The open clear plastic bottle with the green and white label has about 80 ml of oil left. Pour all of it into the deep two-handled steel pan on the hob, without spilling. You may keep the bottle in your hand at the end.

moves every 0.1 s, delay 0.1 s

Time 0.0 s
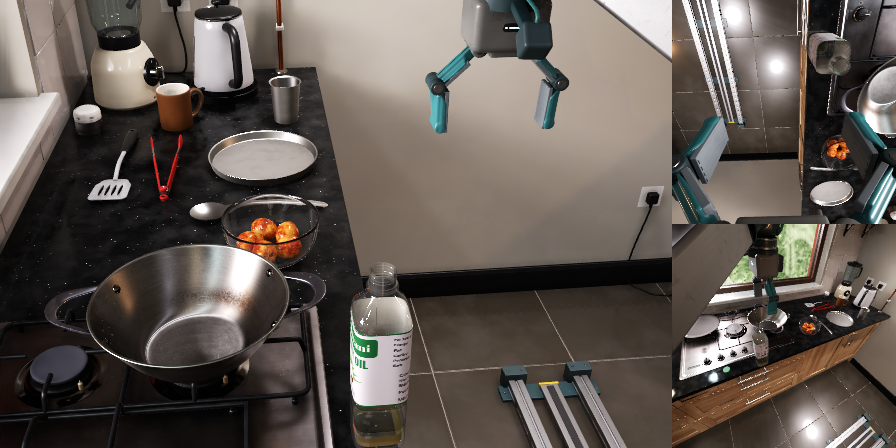C532 R539577423499600501400500490096e556531407

hold
R499501499501500500500
R498502498502500500500
R496505496506500501500
R494509492509500501500
R491514487514500501500
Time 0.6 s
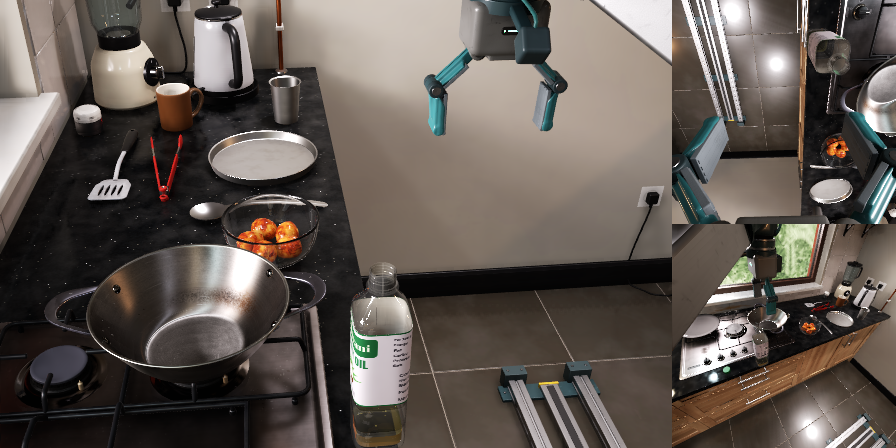C532 R539578422499600503400499490096e556531405

R488518482517500502500
R486522479520500502500
R484525476522500503500
R484528475523500502500
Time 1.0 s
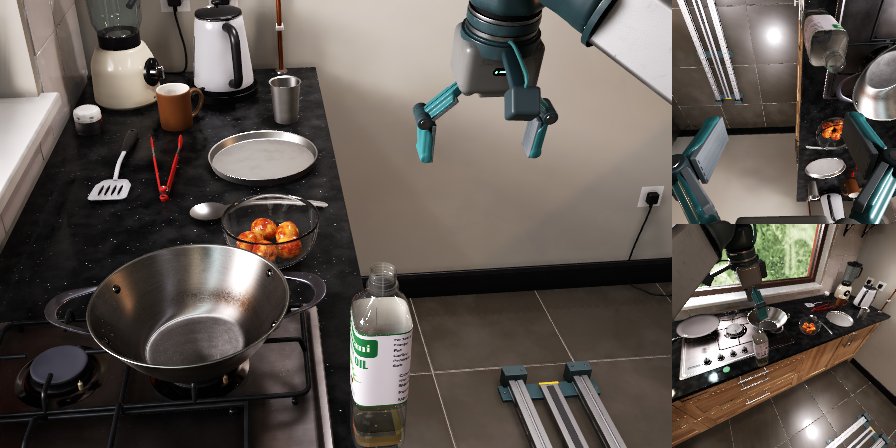C532 R536582418498598518400500490096e554538390

R484531473523499502500
R484533473522499502500
R484536473522499503500
R484538475522500503500
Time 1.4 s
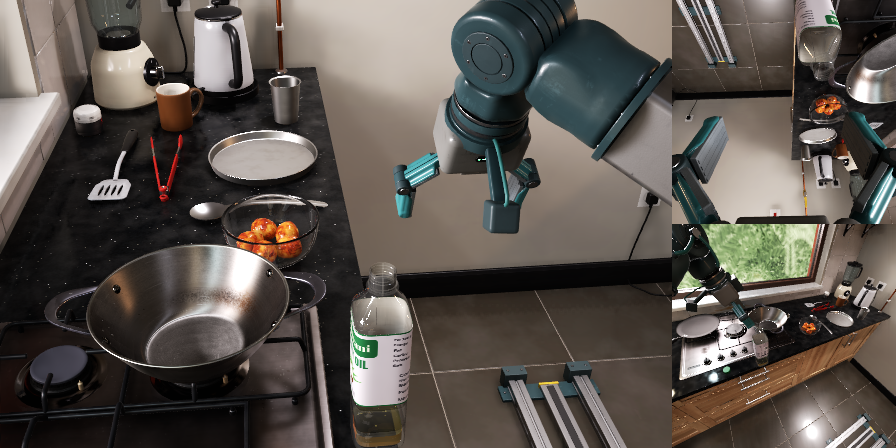C532 R530594408495589546401500490096e551553369

R485541476522500503500
R485544479523500503500
R485547482523500503500
R486551485522499502500
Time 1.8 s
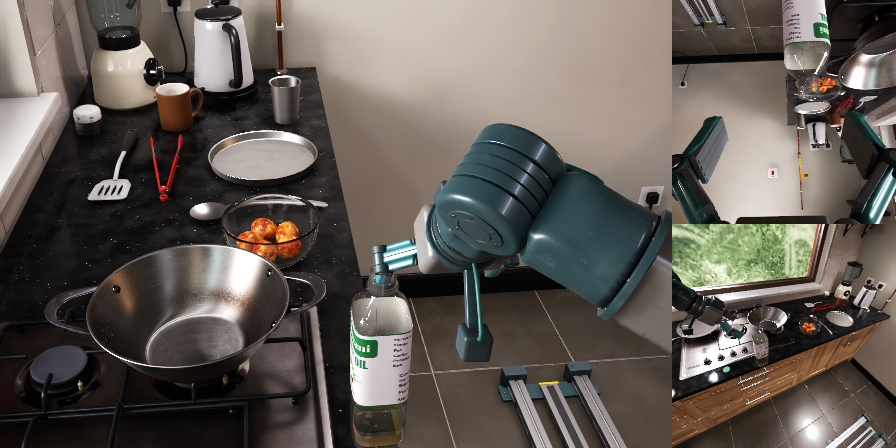C532 R524607400493573568401500490096e549573350

R487554489522499502500
R488557494522499502500
R489558498521500503500
R491554503519500502500
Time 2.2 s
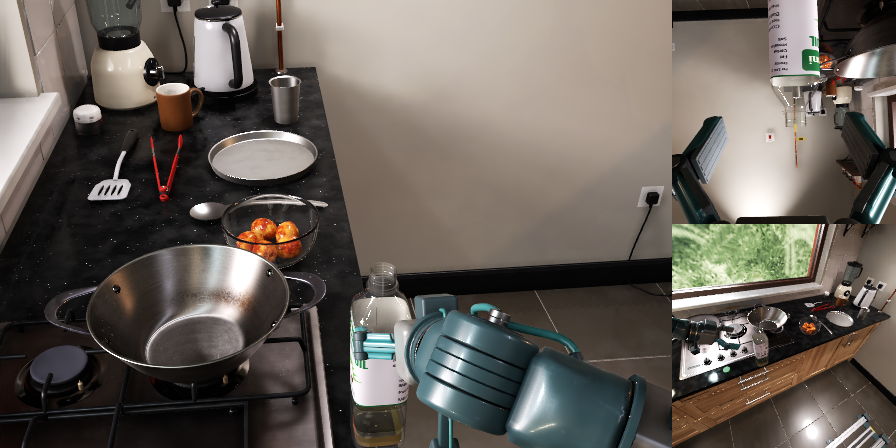C532 R520623396491556583401500489096e547599338

R493548505516500502500
R495537506512499501500
R496525505508499501500
R498514503
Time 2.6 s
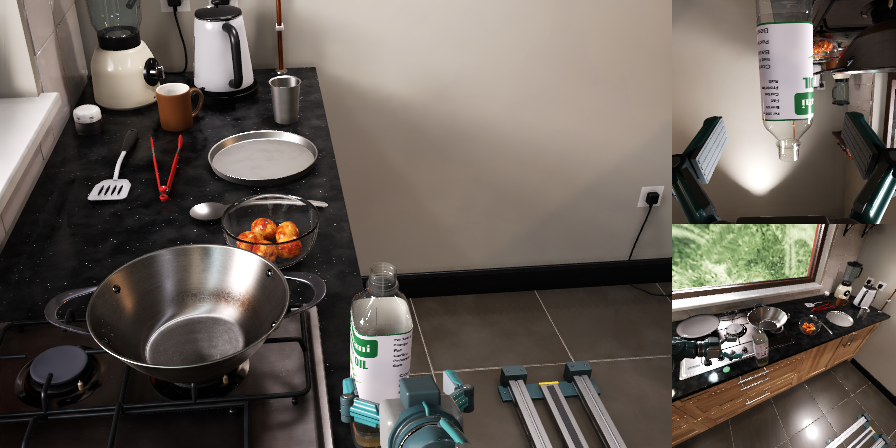C532 R517642398490534593401500489096e545623335

hold
R500502501
hold
hold
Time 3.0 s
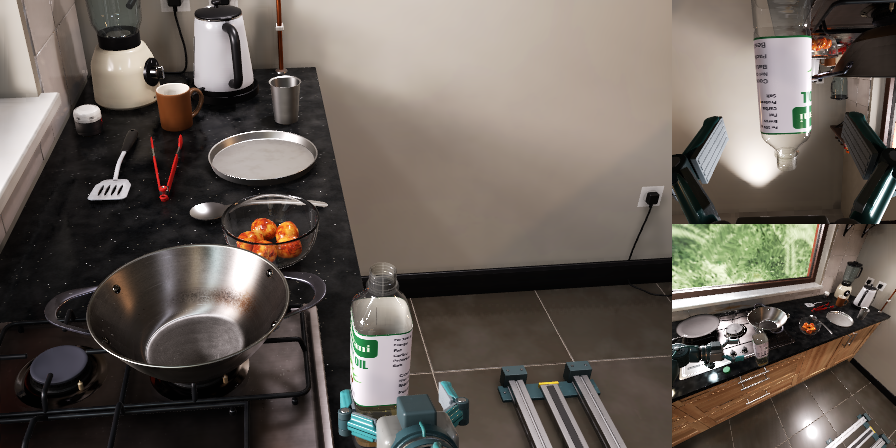C532 R516646398489531595401500489096e545628335

hold
R500502504
R499505511
R498509521500501500500
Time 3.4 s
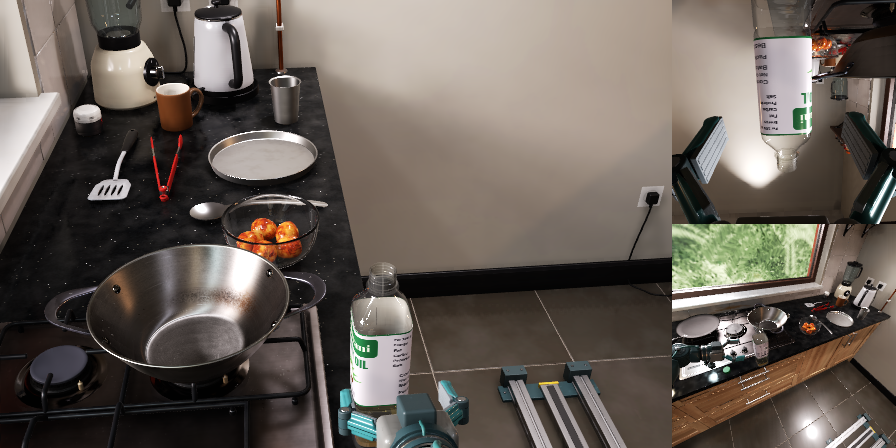C532 R516646399489531594401500489096e545628335

R497512530
R496514536
R496515539
R496514538
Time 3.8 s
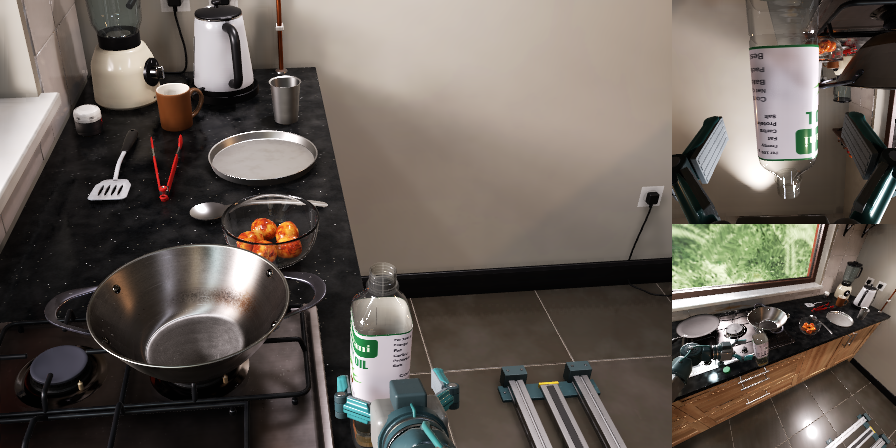C532 R515650409490531595401500490096e544631343

R496512536
R497510532
R497509527500500500461
R498507520
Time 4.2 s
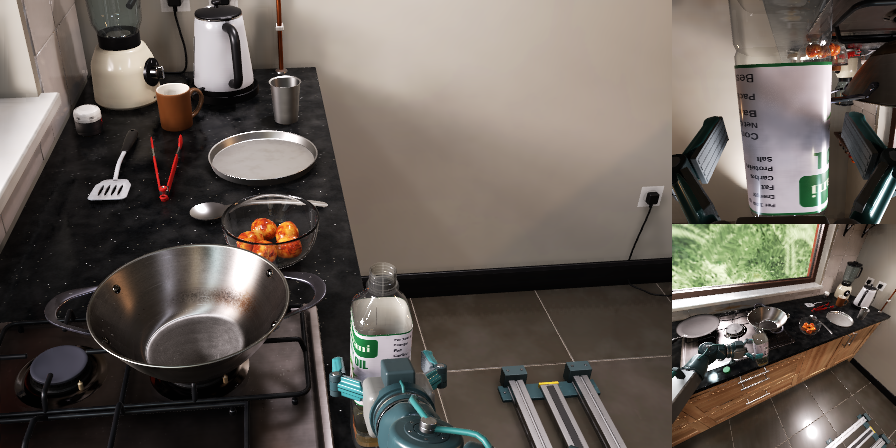C532 R514654421490531595401500490096e542635355

R498505513
hold
R500501503
hold
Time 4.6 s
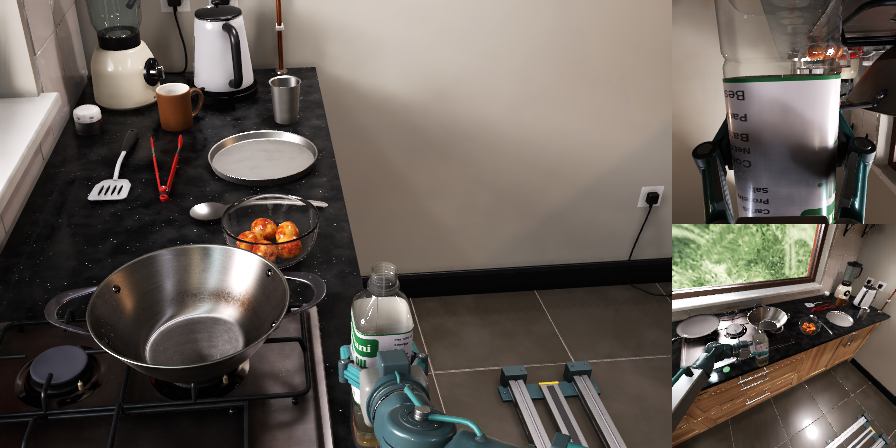C532 R513656426490531595401500490067e541637360

hold
hold
hold
R501501501500500500496
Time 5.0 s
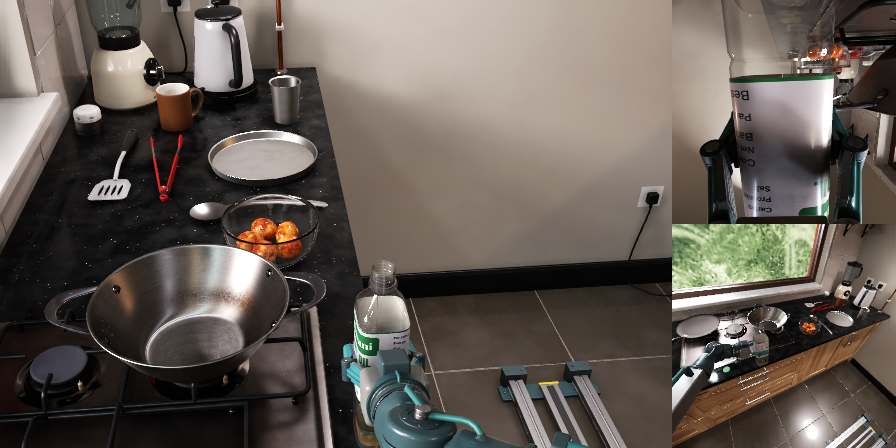C532 R513656426490531595401500490060e541636360

hold
hold
R500496500
R500489501
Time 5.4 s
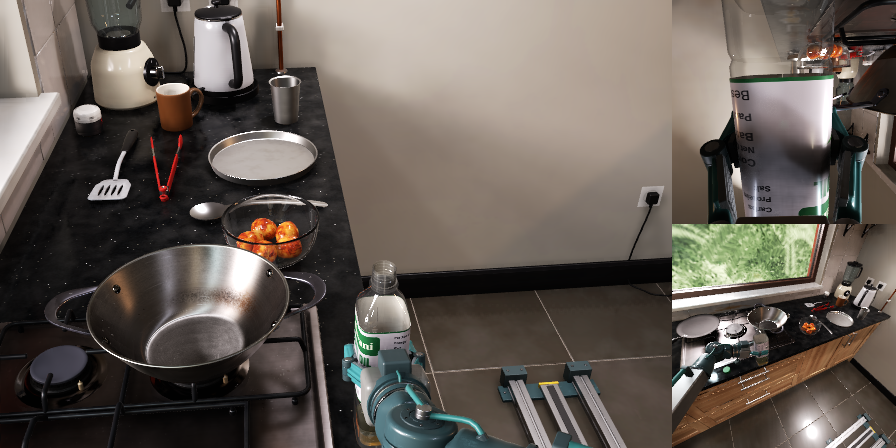C532 R514656426490531595401500490059e541636360

R499475501501500498500
R499463502501499496500
R497455506501497490500
R495453510502496484500
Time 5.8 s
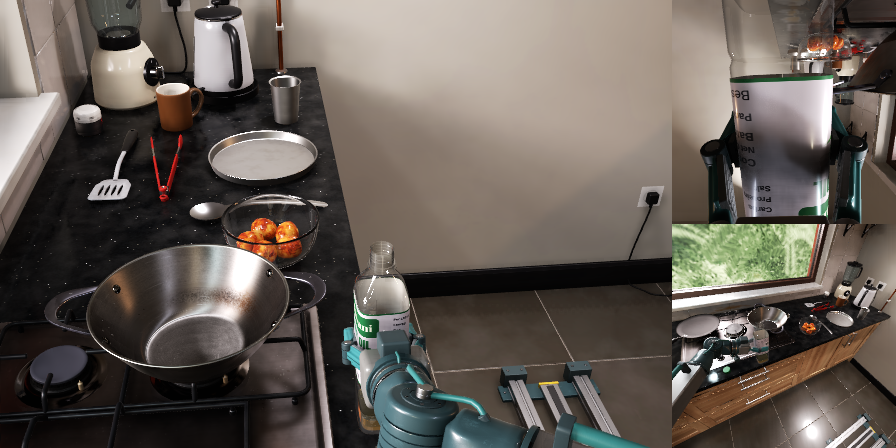C532 R513649426491531595401502489059e541631360

R493457514503495480500
R491464516504495478500
R490471518505494477500
R489476521505494477500
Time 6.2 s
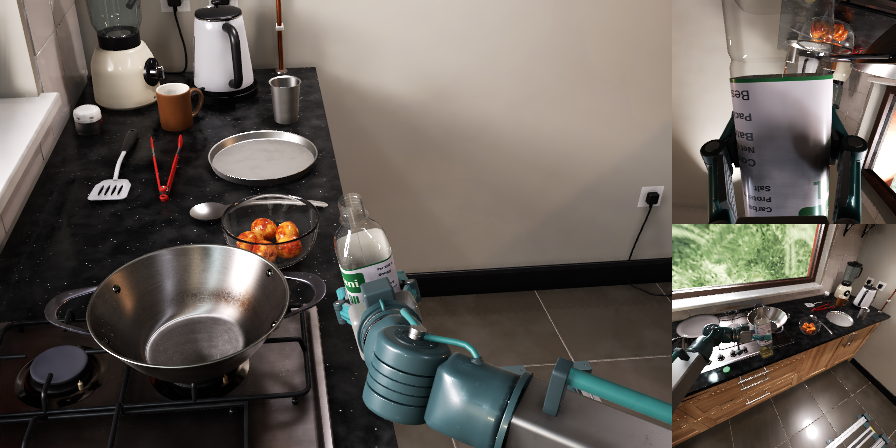C532 R511633431492530595405526484059e538618364

R488481523505494477500
R486484525506494478500
R485489527506494478500
R484491529506494478500
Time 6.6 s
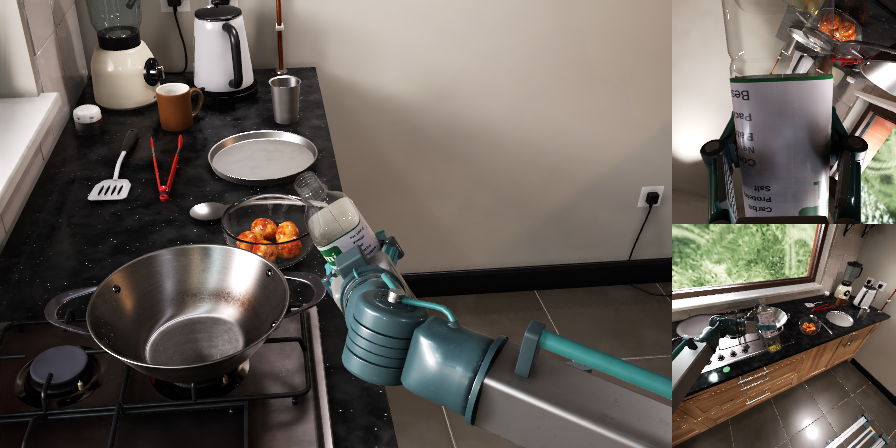C532 R507627438493527596415549480059e533613370

R484495531506494478500
R483497532507494478500
R483500533508494478500
R482502534508494478500
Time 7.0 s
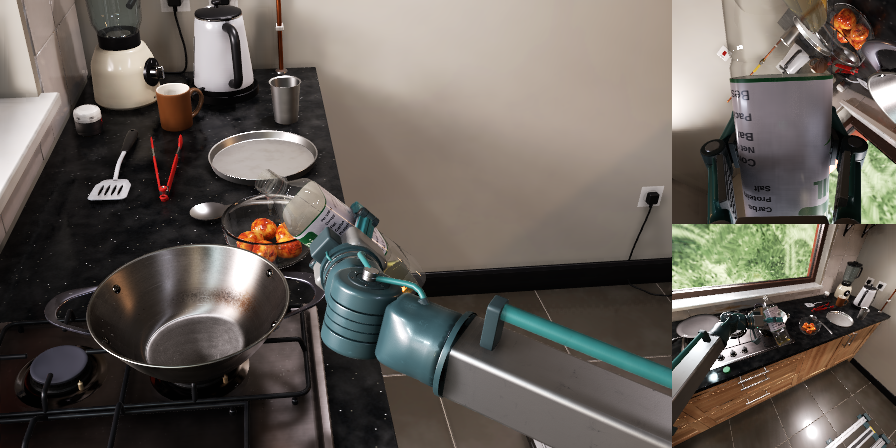C532 R502625448493522597433571479059e527614380

R482504534508494478500
R482506534508494478500
R482509533509494478500
R483511531509494479500
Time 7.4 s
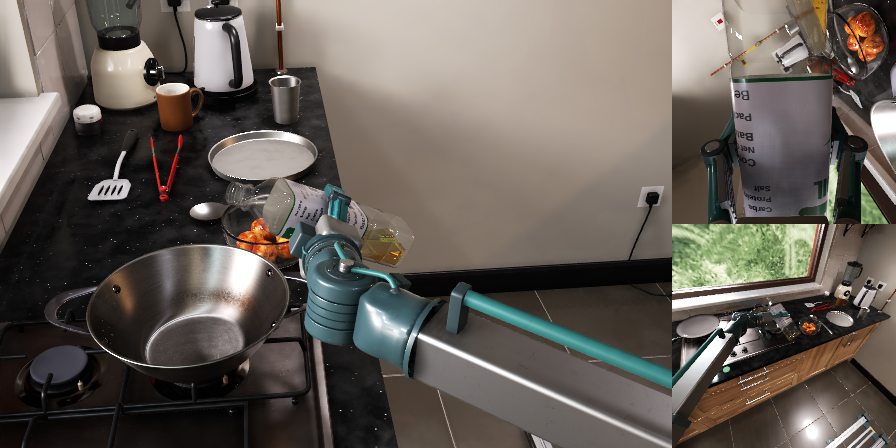C532 R495627462490514599458589483059e522618390

R485511527509495481500
R488510523507495484500
R492509516505497489500
R495506510504498493500
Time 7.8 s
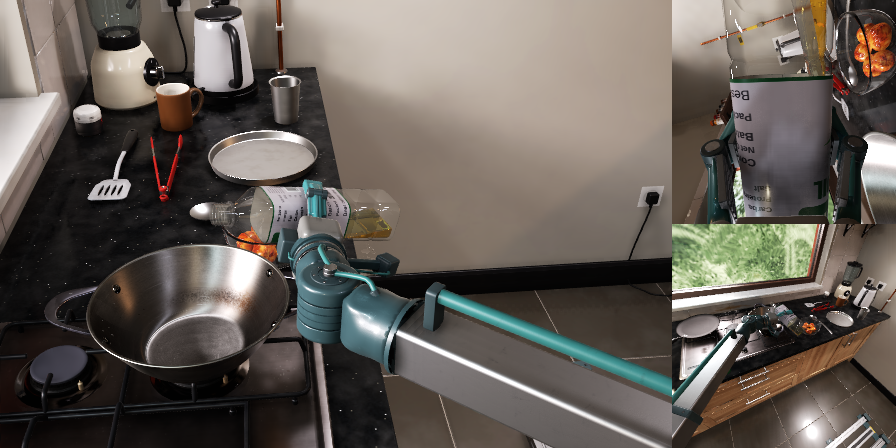C532 R491630470487507599477597490059e518625399

R497503505502499496500
R499501502501499498500
hold
hold
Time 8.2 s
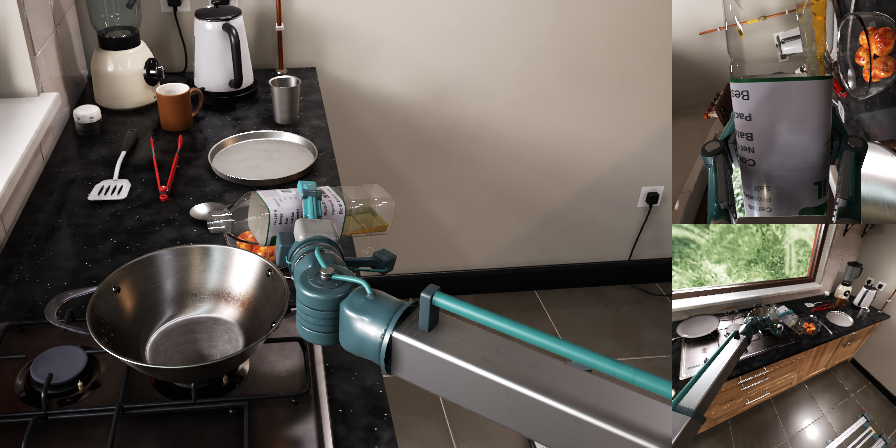C532 R489632473485505599484598492059e518628402

hold
R499499500501500498500
R499499499502500496500
R499499499503500493500
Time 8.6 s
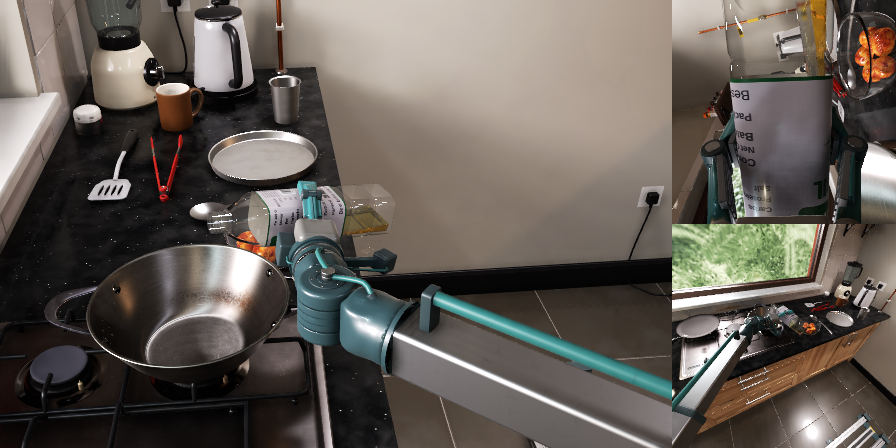C532 R489632473485505599485599493059e518628402

R499499499505500490500
R498499499506500488500
R497499498507500487500
R496499498506500488500
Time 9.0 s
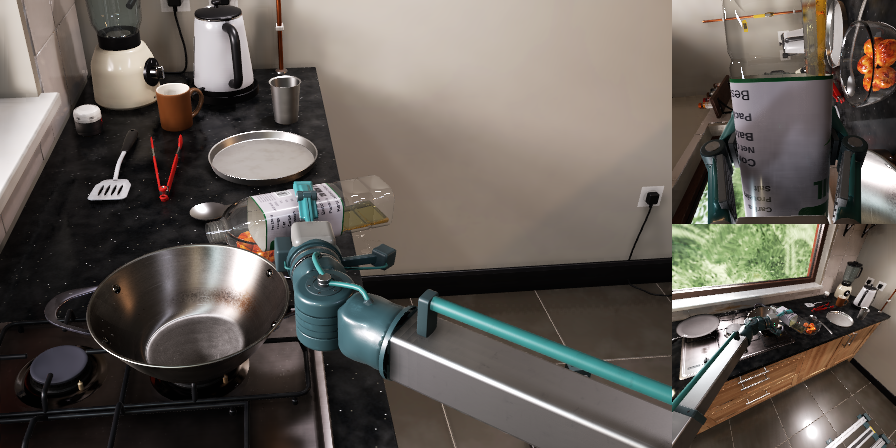C532 R489631473485502599495600497059e517630402

R496499498506500488500
R495499498506500488500
R495499497506500488500
R494498497506500488500
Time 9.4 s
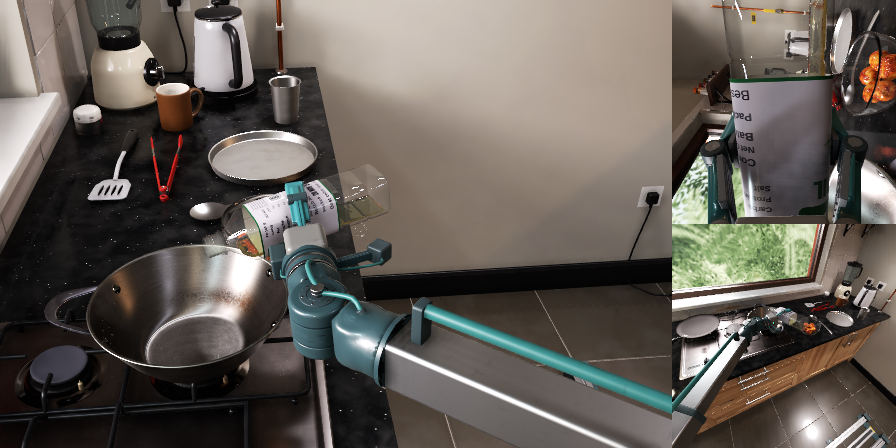C532 R487631472485496599511599506059e516632401

R494497497506500488500
R493496497506500488500
R493495496506500489500
R492493496506500489500
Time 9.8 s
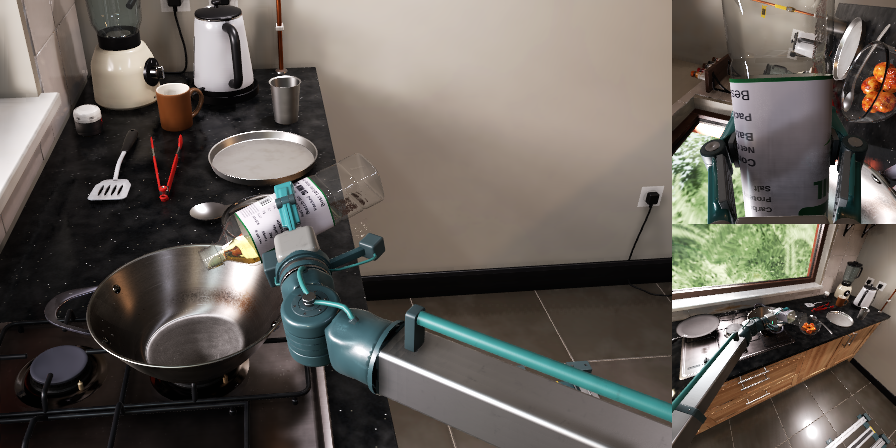C532 R485630471484492598524596512059e514634400

R492492495506500488500
R491491495506500488500
R490490495506500488500
R489489495507500488500
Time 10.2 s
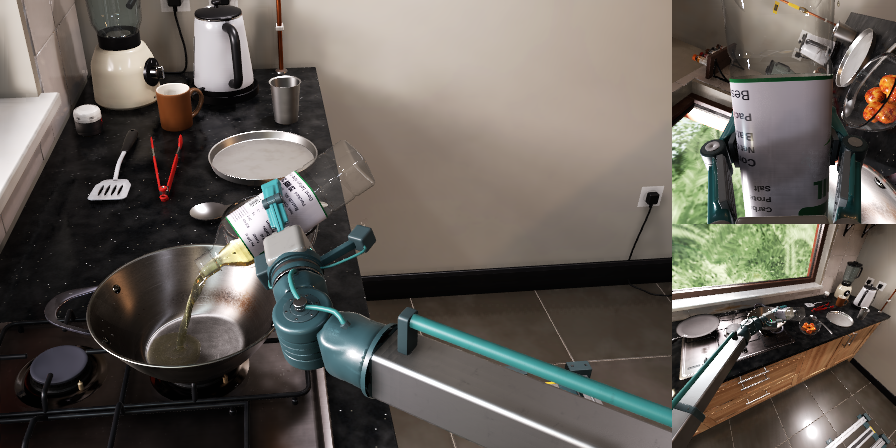C532 R482627469483487598539590519059e512634399

R489488495507500488500
R488488494507500487500
R487487493507500487500
R485487492507500486500
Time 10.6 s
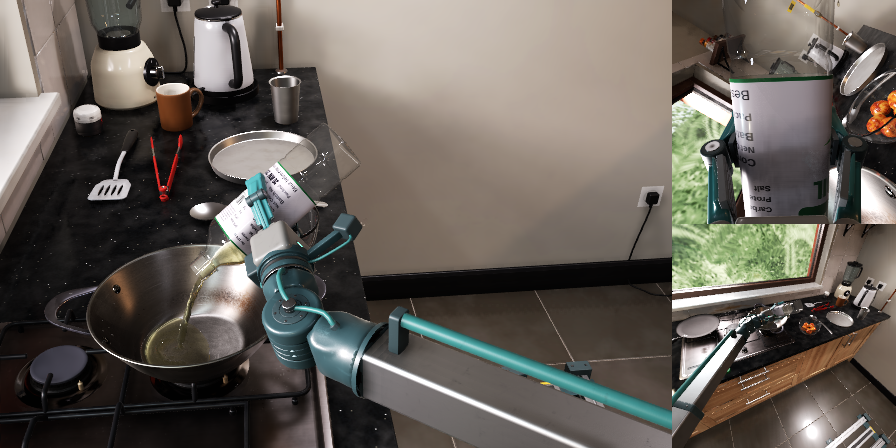C532 R479624468481482597550583525059e510633399

R484487492507500485500
R482487491508500484500
R482487491508500484500
R480488490509500484500
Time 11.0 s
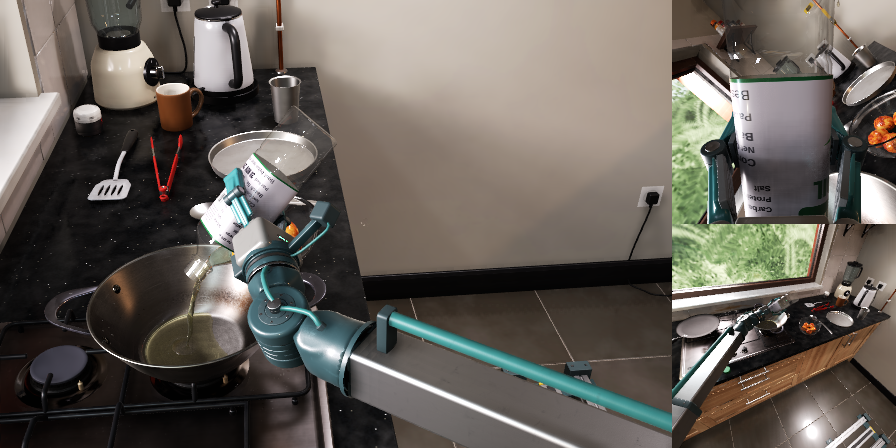C532 R472619464477477595565568532059e507631397

R480488490509500483500
R480490490508500484500
R482491491507500486500
R486494492505499489500
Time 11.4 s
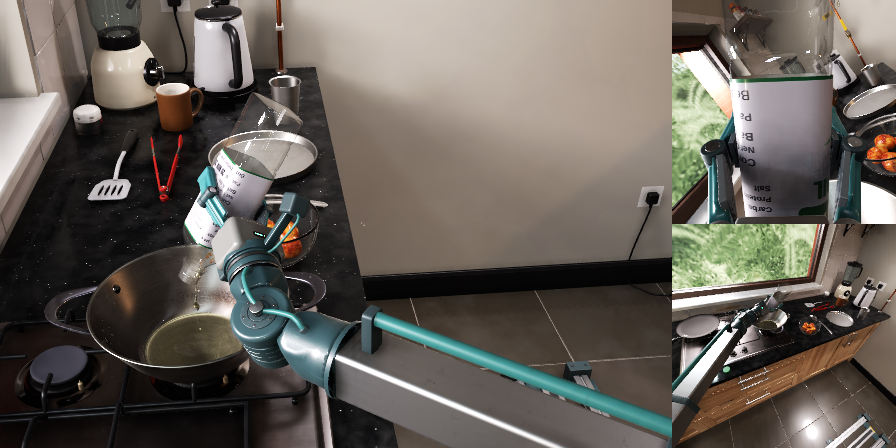C532 R466615461472473592577551538059e503630395

R490496495504499492500
R495498497
hold
R499499499
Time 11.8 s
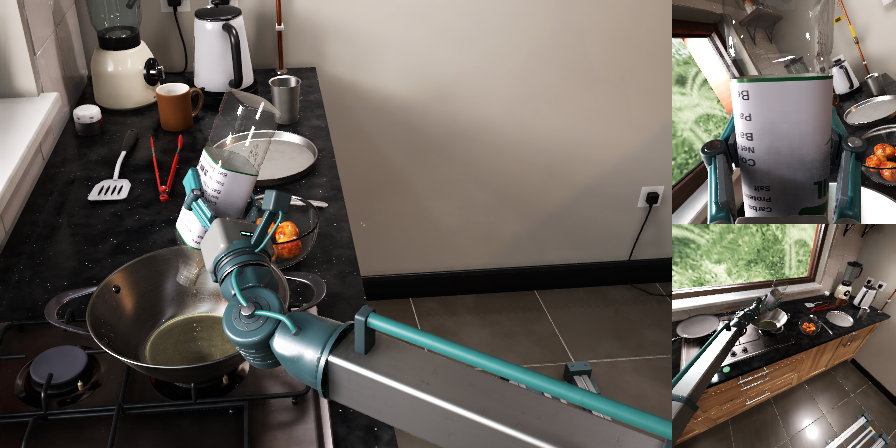C532 R462614460469472591581542540059e501629394

hold
hold
hold
hold
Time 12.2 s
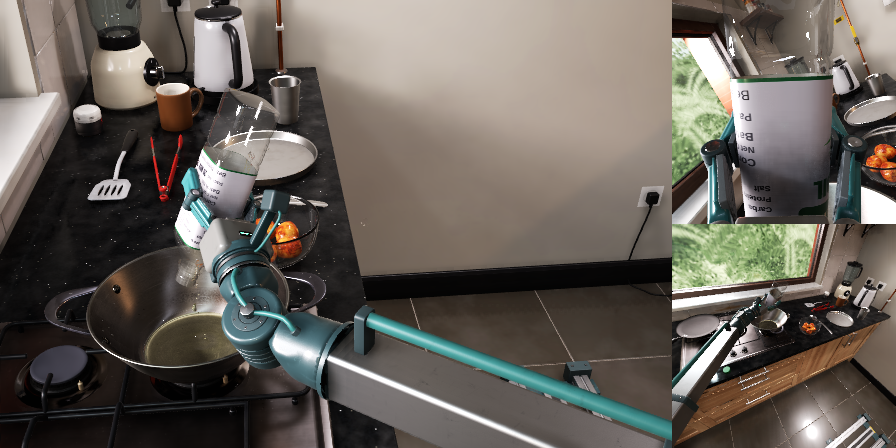C532 R462614459469472591581542541059e501629394

hold
hold
hold
hold
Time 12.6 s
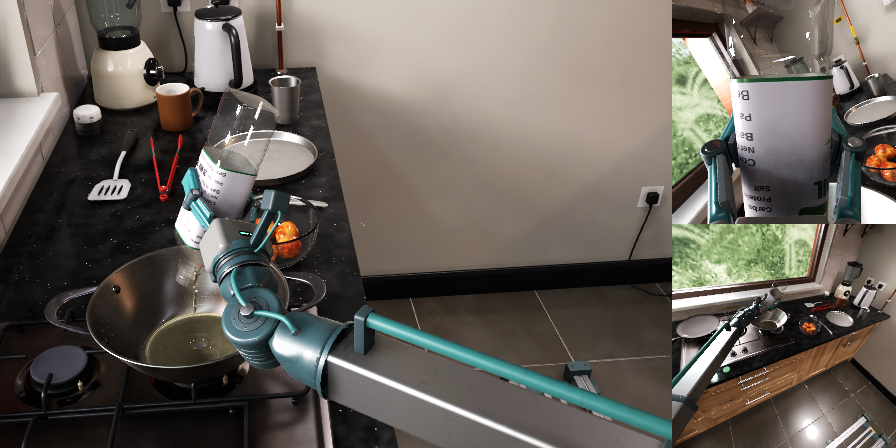C532 R462614459469472591581542541059e501629394

hold
hold
hold
hold
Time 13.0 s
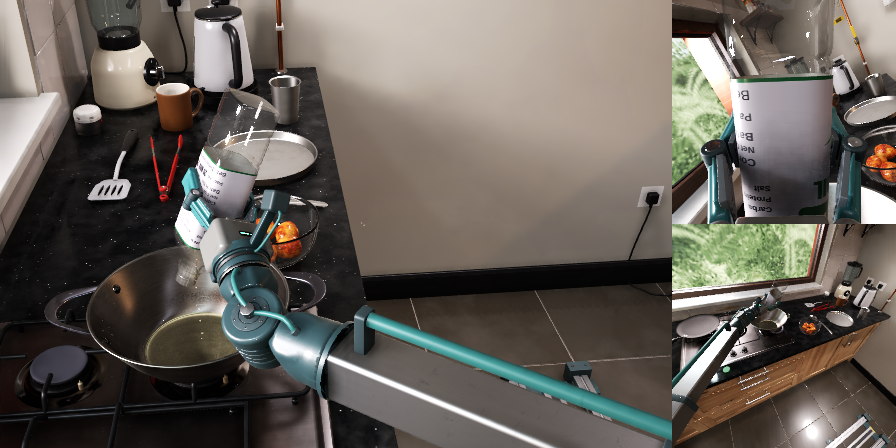C532 R462614459469472591581542541059e501629394

hold
hold
hold
hold
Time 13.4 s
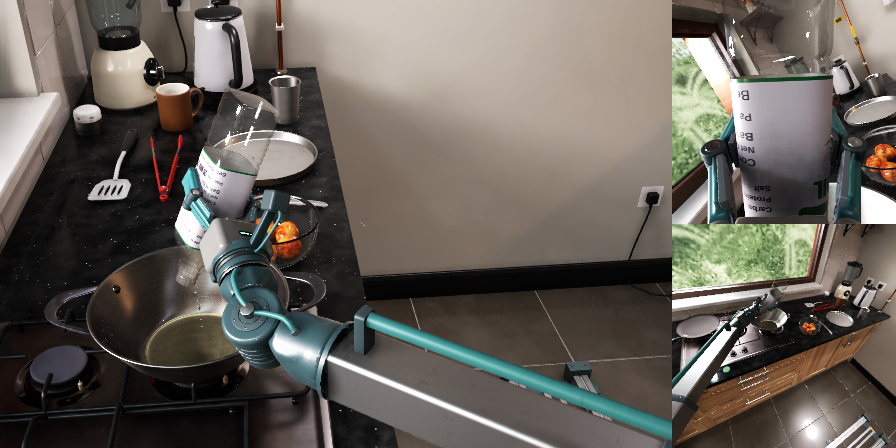C532 R462614459469472591581542541059e501629394

hold
hold
hold
hold
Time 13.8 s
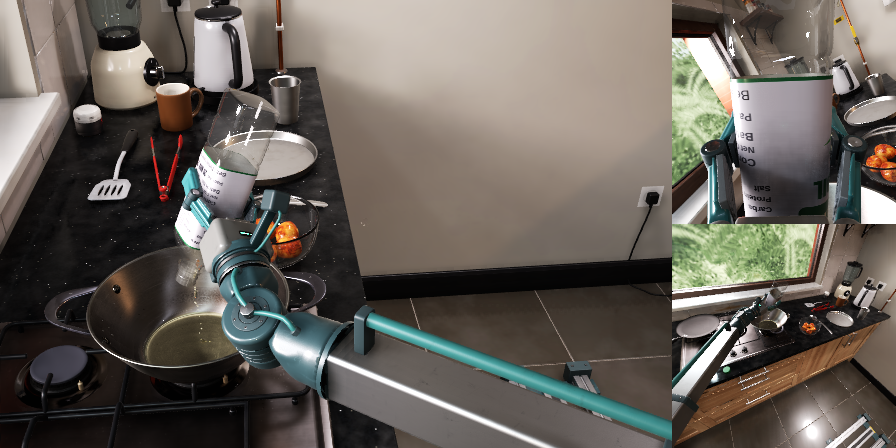C532 R462614459469472591581542541059e501629394

hold
hold
hold
hold
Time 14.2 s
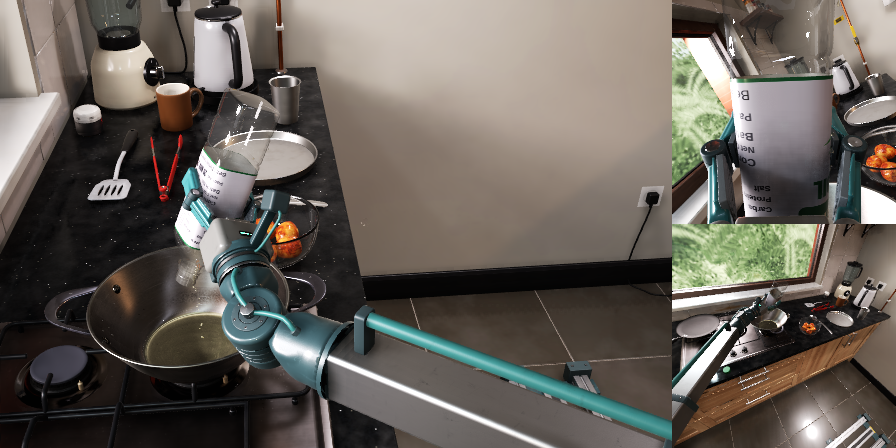C532 R462614459469472591581542541059e501629394

hold
hold
hold
hold
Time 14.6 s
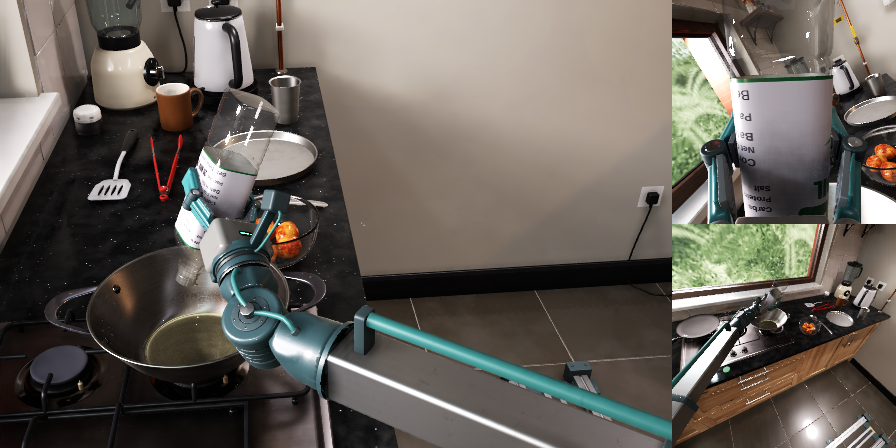C532 R462614459469472591581542541059e501629394

hold
hold
hold
hold
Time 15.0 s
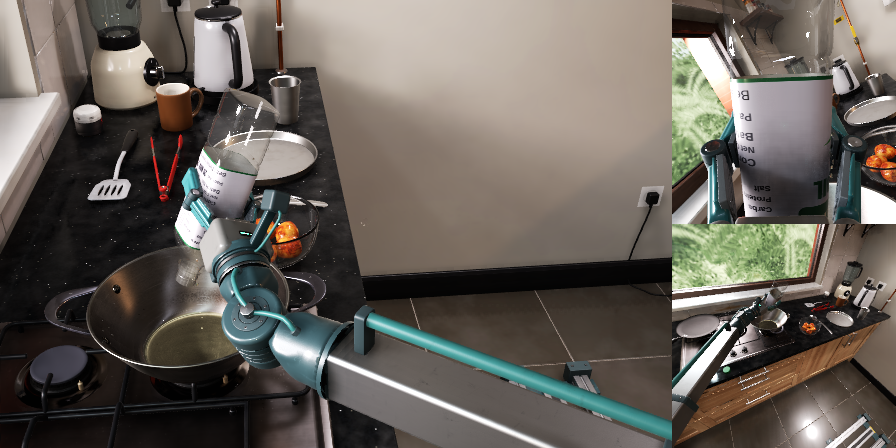C532 R462614459469472591581542541059e501629394

hold
hold
hold
hold
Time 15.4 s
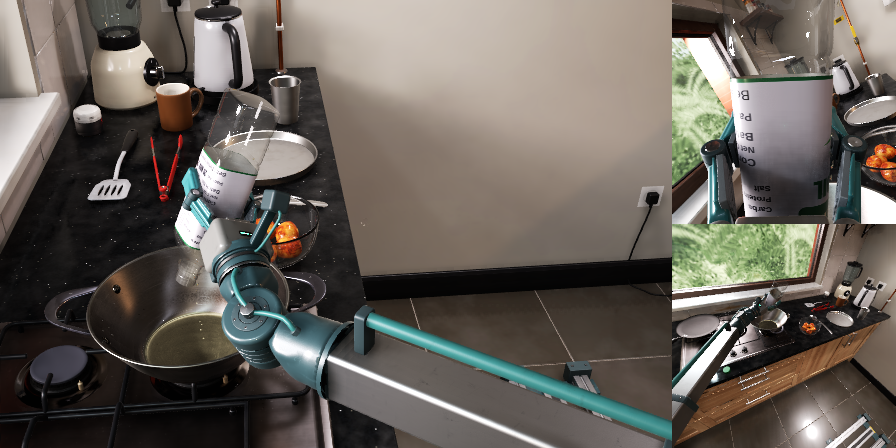C532 R462614459469472591581542541059e501629394

hold
hold
hold
hold
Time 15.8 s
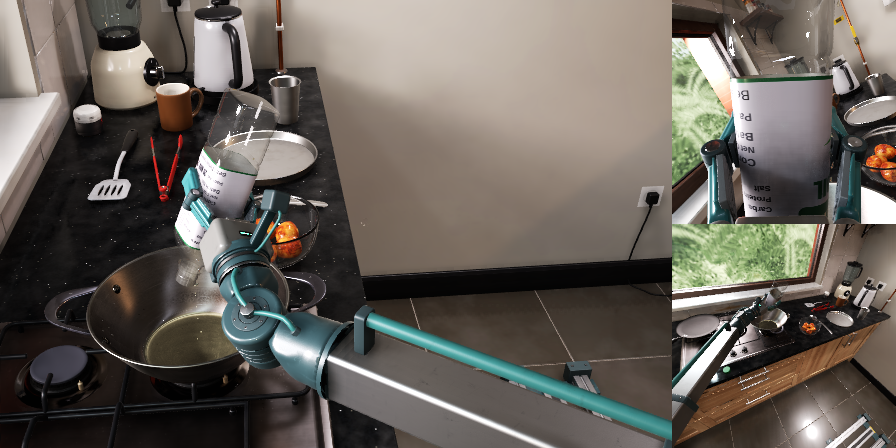C532 R462614459469472591581542541059e501629394

hold
hold
hold
hold
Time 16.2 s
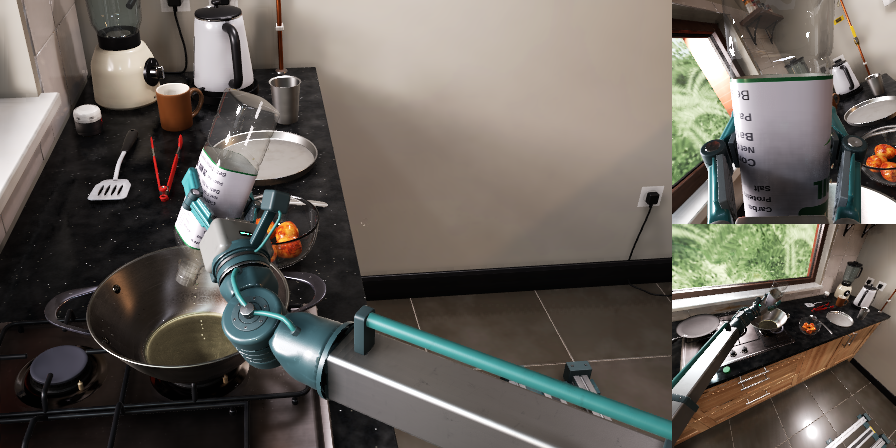C532 R462614459469472591581542541059e501629394

hold
hold
hold
hold
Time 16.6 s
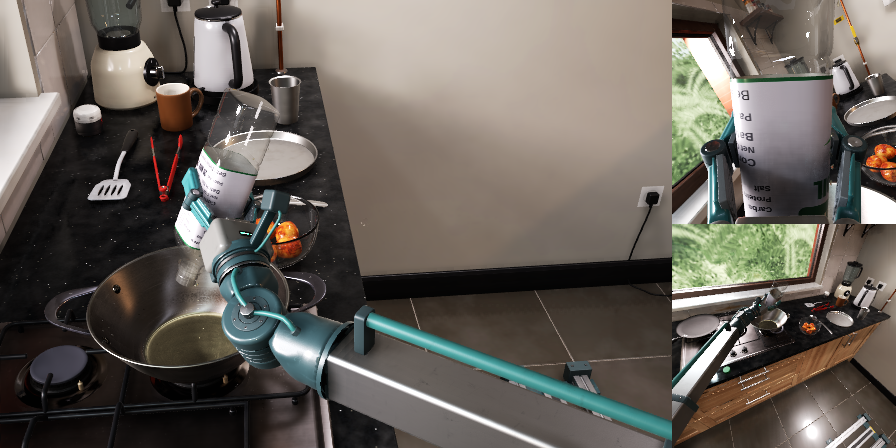C532 R462614459469472591581542541059e501629394

hold
hold
hold
hold
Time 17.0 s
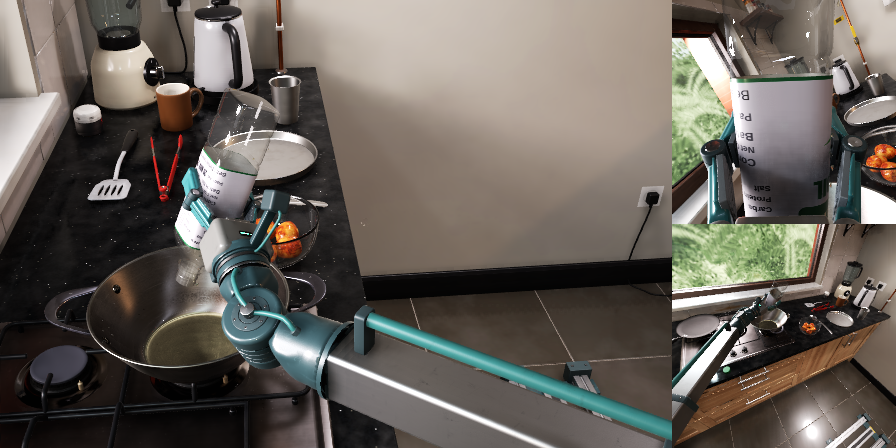C532 R462614459469472591581542541059e501629394

hold
hold
hold
hold
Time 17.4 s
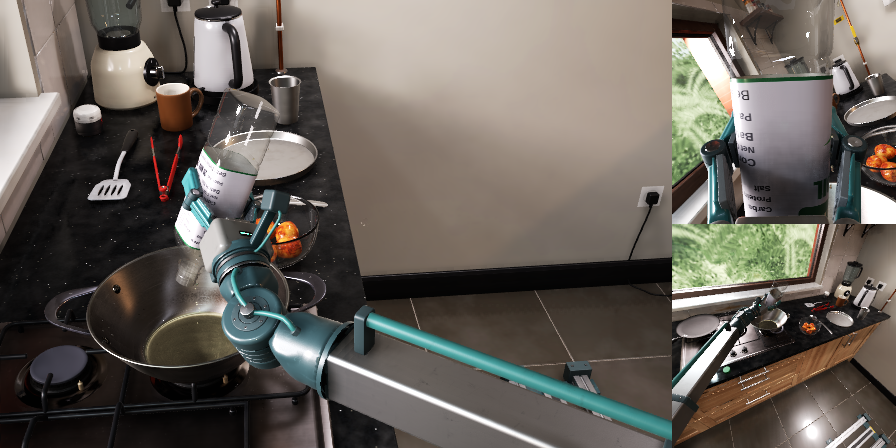C532 R462614459469472591581542541059e501629394

hold
hold
hold
hold
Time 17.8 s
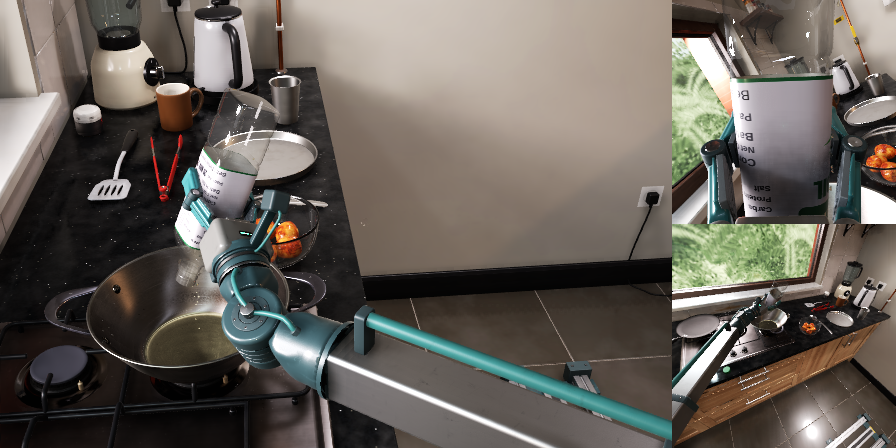C532 R462614459469472591581542541059e501629394

hold
hold
hold
hold
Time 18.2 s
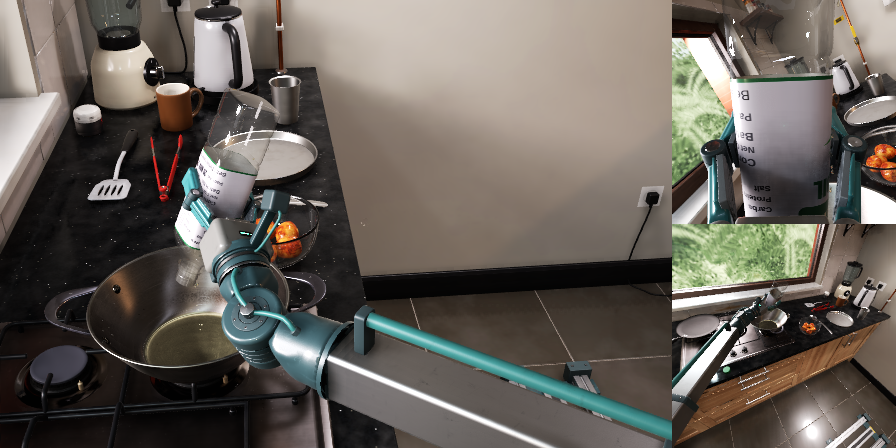C532 R462614459469472591581542541059e501629394

hold
hold
hold
hold
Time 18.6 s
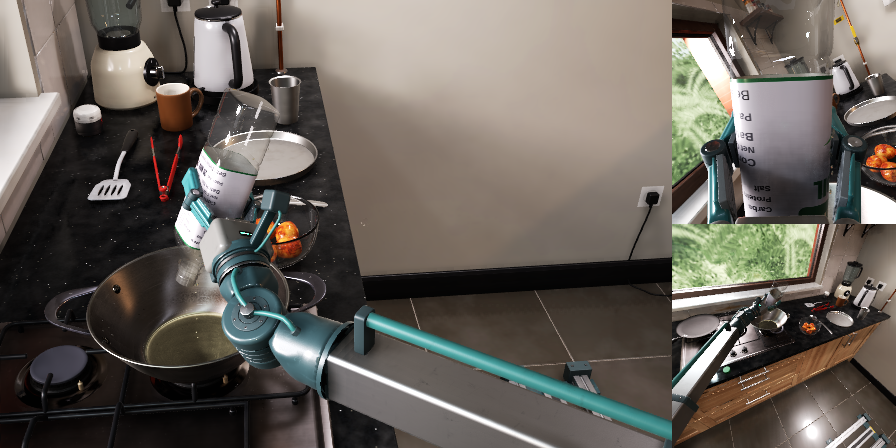C532 R462614459469472591581542541059e501629394

hold
hold
hold
hold
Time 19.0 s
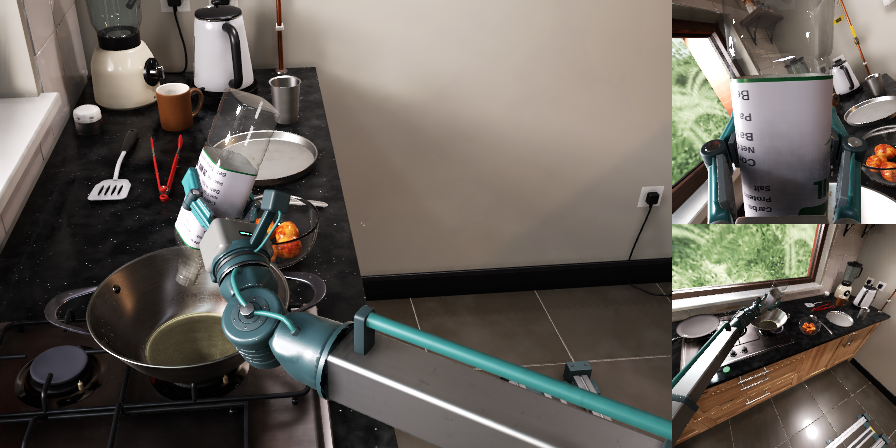C532 R462614459469472591581542541059e501629394

hold
hold
hold
hold
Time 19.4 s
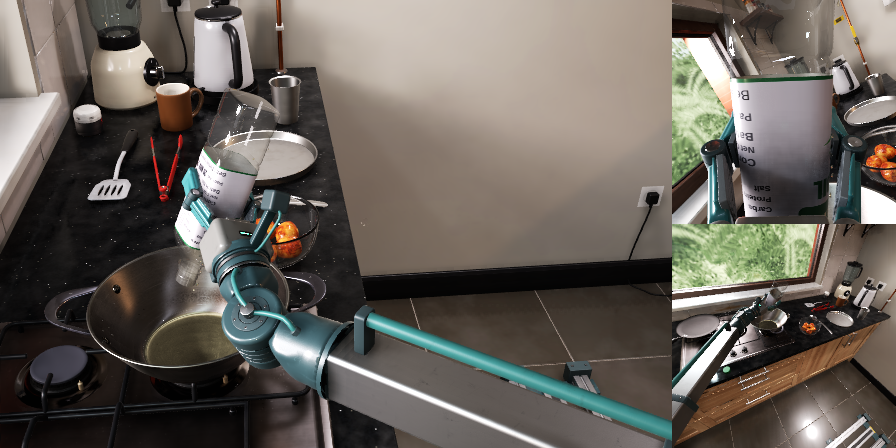C532 R462614459469472591581542541059e501629394

hold
hold
hold
hold
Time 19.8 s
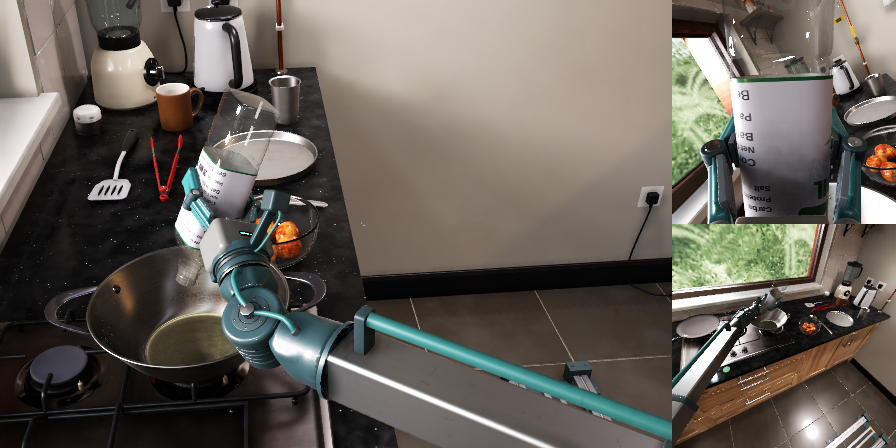C532 R462614459469472591581542541059e501629394

hold
R502500501499501501500
R504500502498500503500
R507500504497500507500
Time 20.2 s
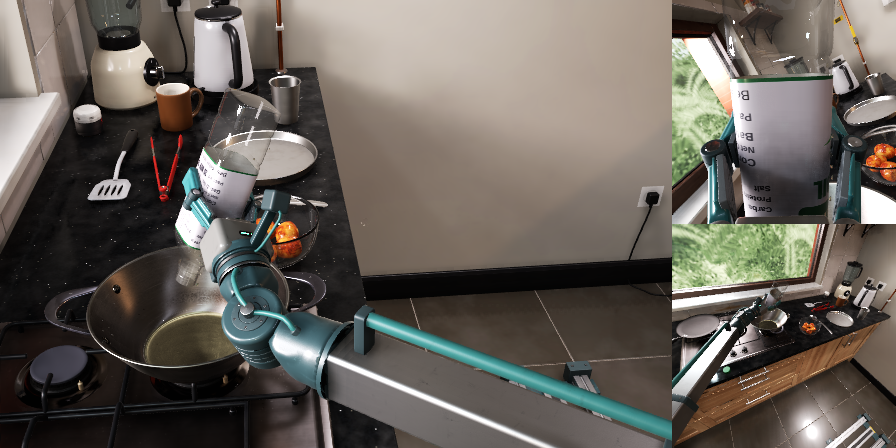C532 R462614460470472591581543540059e501629394

R511500506495500511500
R515500507493500515500
R518500508491500517500
R519500508490500519500
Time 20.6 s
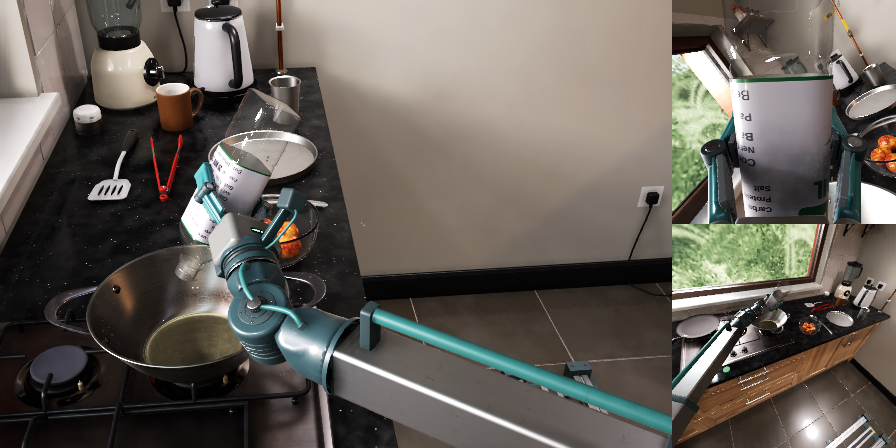C532 R466614461473474593574556537059e502628395

R519500508490500520500
R519500508489501521500
R519500507489501521500
R519500507489500520500
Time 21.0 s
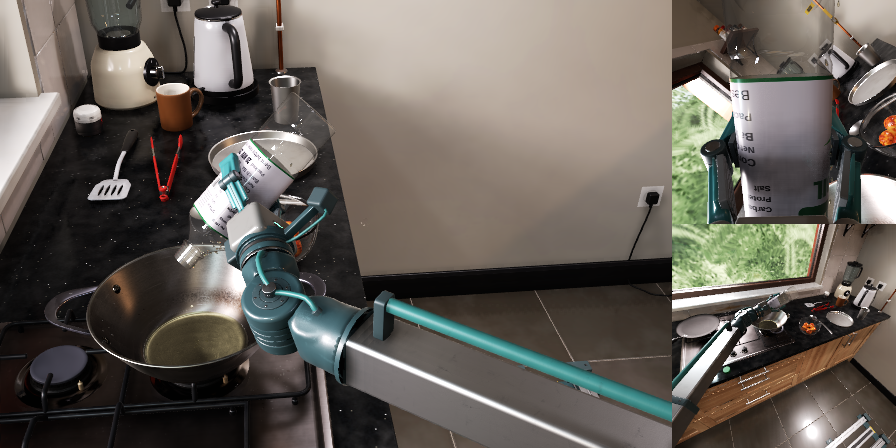C532 R473614464479480596558576529059e505626396

R518501506490500520500
R518500505490500520500
R517500504490500521500
R516499504489500521500
